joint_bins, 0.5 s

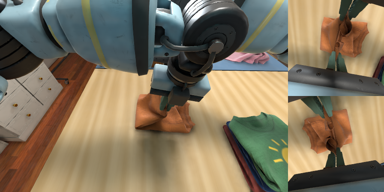R joints 135 23 -85 86 107 -94 -111, 539 -65 909, -10 14 -99, 8 99 13, 5. L joints 142 1 -88 96 -80 98 -91, 431 -56 909, 12 13 -99, -9 -99 -14, 6. Torso joints 273. Base. Camera 233 1 1171, 67 1 -74, 2 -100 0

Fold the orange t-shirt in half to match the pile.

118 150 126 148 121 133 124 0 120 107 121 112 120 121 132 15 129 128 128 128
